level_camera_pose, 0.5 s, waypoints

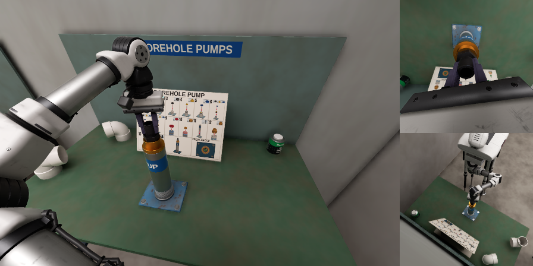R -163 283 409, 0 100 1, -99 0 -12, 29. Base. Head 5 36. Camera 648, 0 59 81, 100 0 0
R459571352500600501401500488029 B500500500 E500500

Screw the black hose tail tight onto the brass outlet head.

R459570352500600501401500490048
